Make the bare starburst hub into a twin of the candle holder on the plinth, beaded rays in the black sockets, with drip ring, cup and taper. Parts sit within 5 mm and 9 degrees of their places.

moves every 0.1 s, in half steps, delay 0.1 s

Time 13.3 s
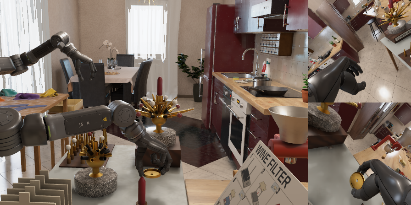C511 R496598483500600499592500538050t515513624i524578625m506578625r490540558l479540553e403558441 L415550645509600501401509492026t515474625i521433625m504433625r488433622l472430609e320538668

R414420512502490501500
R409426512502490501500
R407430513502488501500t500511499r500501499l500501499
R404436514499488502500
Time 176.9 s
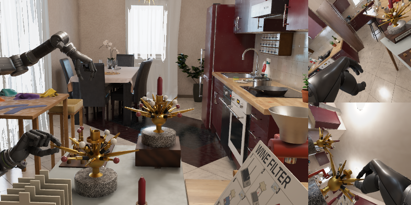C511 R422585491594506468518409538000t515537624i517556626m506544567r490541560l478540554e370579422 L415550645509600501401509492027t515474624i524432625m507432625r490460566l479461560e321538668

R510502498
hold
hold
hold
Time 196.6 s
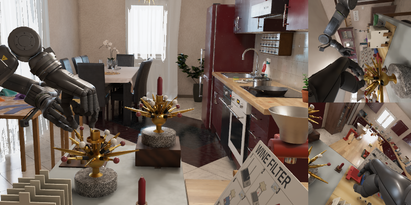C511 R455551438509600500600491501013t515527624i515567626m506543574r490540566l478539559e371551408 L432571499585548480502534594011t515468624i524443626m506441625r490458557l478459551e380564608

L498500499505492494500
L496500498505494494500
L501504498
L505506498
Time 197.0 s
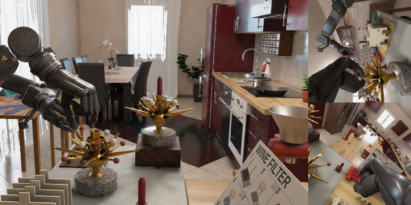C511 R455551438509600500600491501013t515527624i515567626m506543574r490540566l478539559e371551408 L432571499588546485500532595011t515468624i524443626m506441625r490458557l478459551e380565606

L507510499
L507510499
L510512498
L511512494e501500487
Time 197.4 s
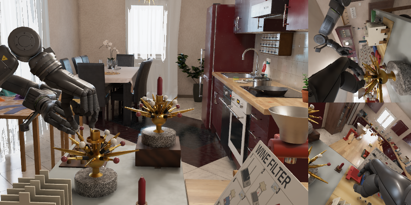C511 R455551438509600500600491501013t515527624i515567626m506543574r490540566l478539559e371551408 L434573498588546486499531595011t515468624i524443626m506441625r490458557l478459551e379566605

L510512493e501500487
L508510497e500502489
L504506500e501504494
Le502502496
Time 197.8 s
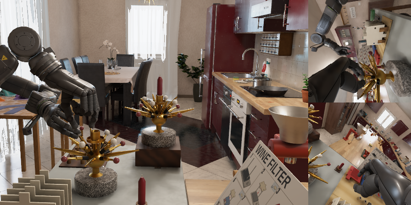C511 R455551438509600500600491501013t515527624i515567626m506543574r490540566l478539559e371551408 L437576497588546486499531595011t515468624i524443626m506441625r490458557l478459551e379567604

hold
hold
hold
hold
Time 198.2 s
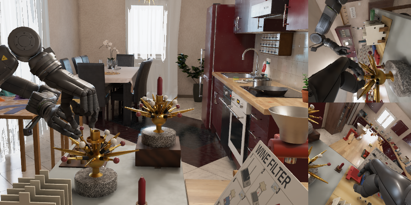C511 R455551438509600500600491501013t515527624i515567626m506543574r490540566l478539559e371551408 L437576497588546486500531595011t515468624i524443626m506441625r490458557l478459551e379567604

hold
L499500502
Lm500503499
hold
hold
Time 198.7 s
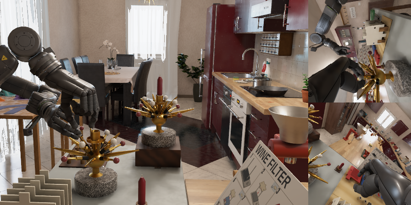C511 R455551438509600500600491501013t515527624i515567626m506543574r490540566l478539559e371551408 L437576497588545485500531595011t515468624i524443626m506441625r490458557l478459551e379567604

Rt500499500i500502500m500500501
Rt500491502i500512502m499501509
Rt500477502i503525502m498514535
Rt500468500i507532499m497543547
Rt500472497i506523497m499557537
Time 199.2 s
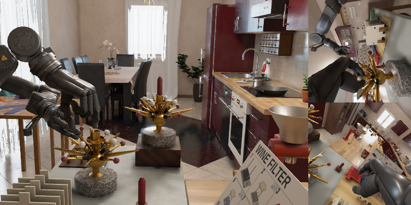C511 R455551438509600500600491501031t515517626i516581628m505545589r490540566l478539559e371551408 L437576497588545486500531595011t515468624i524443626m506441625r490458557l478459551e379567604

Rt500483496i505514496m502541514
Rt500492498m503523501
Rm502510499
hold
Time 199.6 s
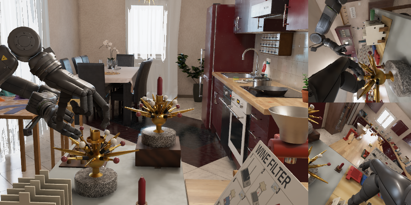C511 R455551438509600500600491501096t515489623i523602625m506600625r490540566l478539559e371551408 L437576497588545486499531595011t515468624i524443626m506441625r490458557l478459551e379567604

Rt500508501i501499500m500496500 Lt501493499i499504499m500502500
Rt500512501i501494500m500489500 L499500502500498500500t500498500i500501500m500501500
Rt500513501i500492499m500488500 L499498502497498501500t500501500i500499500m500499500
Rt500513500i500493499m500488500 Lt500501500i500499500
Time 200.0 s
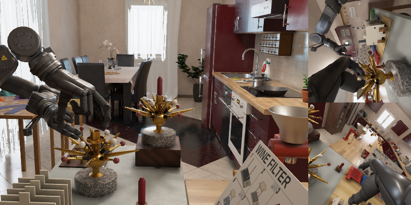C511 R455551438509600500600491501089t515495624i524599627m506600625r490540566l478539559e371551408 L437576497588545486499531595012t515468625i524443626m506440626r490458557l478459551e379567604

Rt500513500i500492499m500488500 L501498503500500500500t500502500i500498500m500498500
Rt500513500i500488500m500488500 Lt500502500i500497500m500497500
Rt500512500i500488500m500488500 L497498503t500505500i500493500m500494500r500501501l500501501
Rt500510500i500488500m500488500 L483492503t500505500i499491500m500494500r500501504l500501504
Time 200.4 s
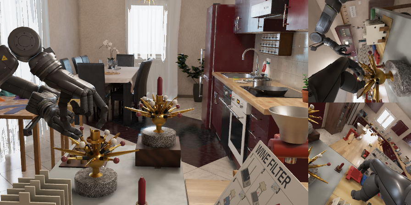C511 R455551438509600500600491501059t515511624i524586625m506584625r490540566l478539559e371551408 L437576497588546486498532595017t515470625i524440626m506438625r490458557l478459551e379568604

Rt500509500i500488500m500489500 L471484507t500503500l500501503
Rt500501500i500498500m500499500 L461478519i500497500r500501507l501502503
Rt500506499i500497499m500497499r500500497l501500498 L456478535502500501500r500501505l501502503
Rt500502500i500497500m500498500r499500500l501500500 L458480560503498503500r500500504l501501503
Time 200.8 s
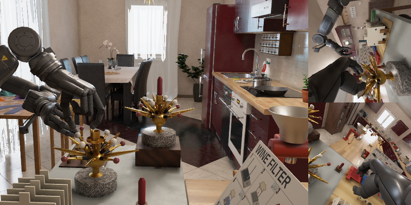C511 R455551438509600500600491501036t515522624i524573625m506572625r490540566l478539559e371551408 L433574498588546486499532595028t515475625i524432626m506432626r490459561l478460555e379568606

Rt500501500i500498500m500498500 L464484580505496509500r500500502e487474567
Rt500504500i500496500m500497500r500500499l500500499 L471490599508492512500l500500501e484464579
Rt500499500i500500501m500500501r500500501l500500501 L477494606509490515500l500500501e479460581
Rt500504500i500498500m500498500r501500500l500500499 L482500608510488518500l500500501e473460580
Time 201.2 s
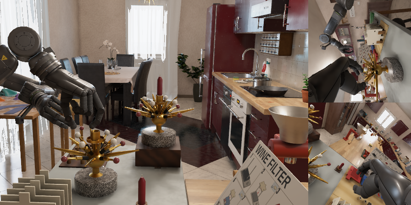C511 R455551438509600500600491501031t515524624i524570625m506570625r490540565l479539559e371551408 L425571513586550490495528596028t515475625i524432626m506432626r490460566l479462558e376563619

Rt500499500i500499500m500501500r500500501l500500501 L485500607510488518500e467458577
Ri500499500 L489504607510488518500l500499501e461458577
Rm500501500 L491510608510488518500e456460574
L493512609510488518500e450460572
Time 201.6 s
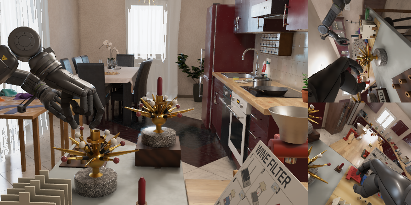C511 R455551438509600500600491501029t515525624i524569626m506569625r490540566l478539559e371551408 L422572535580560500484521597028t515475625i524432626m506432626r490460566l478461559e369555636

L494514607510488518500
L494518607510488518500
L496522606510488518500
L496528606510488516500
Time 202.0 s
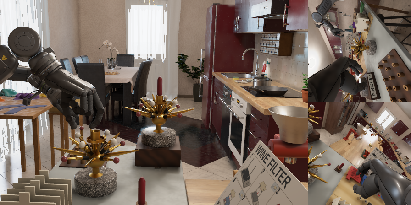C511 R455551438509600500600491501030t515525624i524569626m506570625r490540566l478539559e371551408 L421576557571569511474512596028t515475625i524432626m506432626r490460566l478461560e358548650

L498534602510488516500
L497542593507490514500
L498548582506492511500
L498554558
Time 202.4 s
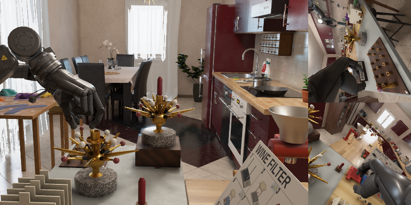C511 R455551438509600500600491501030t515525624i524569626m506570625r490540566l478539559e371551408 L420583578563575520466503594028t515475625i524432626m506432626r490460566l478461560e345545659

L498554534e476512509
L500546515
L498534505
L497520501
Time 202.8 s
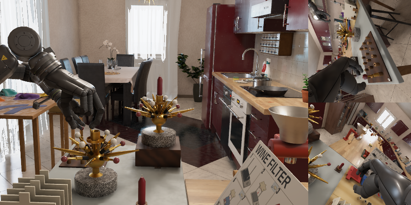C511 R455551438509600500600491501030t515525624i524569626m506570625r490540566l478539559e371551408 L420594586560577523464500593028t515475625i524432626m506432626r490460566l478461560e339547662

hold
hold
L499498502
hold
L499498502500498500500t500493500i500508500m500505500
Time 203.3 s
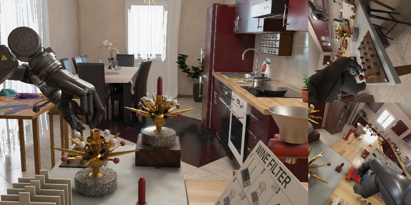C511 R455551438509600500600491501030t515525624i524569626m506570625r490540566l478539559e371551408 L420596586560577523464500593028t515475625i524432626m506432626r490460566l478461560e339548661

L502496501502496501500
Lt500494499i499508499m500506499
L501498503500500500500t500494499i499508499m500506499
Lt500495500i500505500m500505500
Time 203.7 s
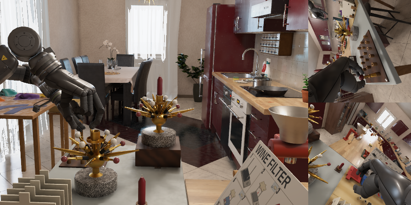C511 R455551438509600500600491501030t515525624i524569626m506570625r490540566l478539559e371551408 L420596586559577524463499593015t515468625i524440626m506438625r490460566l478461560e340548661

L498498504500502500500t501500500i500501500m500504501
Lt501496499i499503499m500500499
Lt501491497i499505498m500502498r500500498l501500498
Lt500492498m500500499r500500497
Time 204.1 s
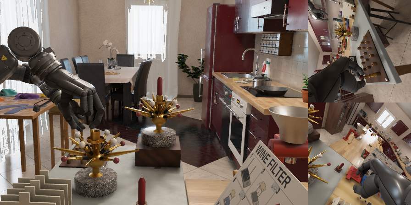C511 R455551438509600500600491501030t515525624i524569626m506570625r490540566l478539559e371551408 L420596586560577524464499593013t515468625i524442626m506441625r490460566l478461560e340548661

Lt500494498i499504498m500501499r500500497l501500497
Lt501494498m500502499r500500497
L497498501r500500497l500500498
L497490501l500500498
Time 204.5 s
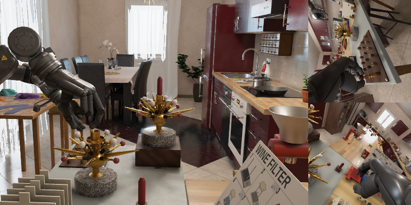C511 R455551438509600500600491501030t515525624i524569626m506570625r490540566l478539559e371551408 L420596586560577524464499593012t514467624i524442625m506440625r490460562l479461556e340548661

L497476501r500499498l500499498
L499458502i499505499l500499498
L499440502r500499498
L498420495498498499500t501493498
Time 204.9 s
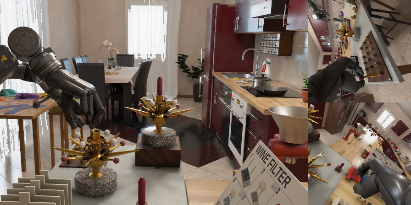C511 R455551438509600500600491501030t515525624i524569626m506570625r490540566l478539559e371551408 L420591586560577524464499593012t515467624i524442626m506440625r490459560l479460554e340546661

L496404485496496498500r499499499l500499499
L494398469489492495500r499499499
L495402458483488490500e524472491
L494414445476484485500
